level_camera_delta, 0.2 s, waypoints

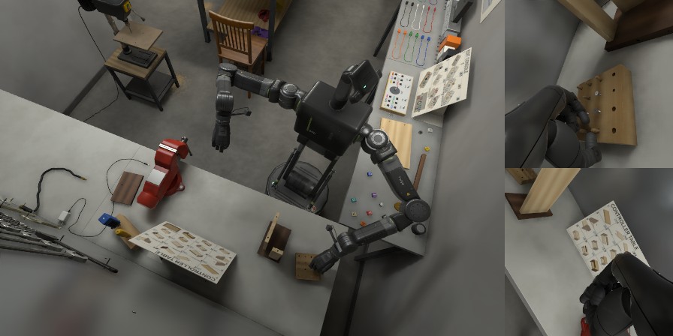R -139 1049 569, -17 98 0, 0 0 -100, 0, tips 21 44 80, 18 47 124, 6 44 74, -10 40 66, -23 39 60. L 312 1339 73, 3 96 -27, 91 8 41, 5, tips 18 -32 106, 18 -61 108, 6 -43 74, -10 -40 66, -21 -39 60. Base. Camera 1380, -1 91 41, 100 1 0

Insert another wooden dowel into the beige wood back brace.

R500500500t501499500i500501501m500500500r500500500l500500500 L500510500499500501501t500501500i500500500m500500500r500500500l500501500 B500500500
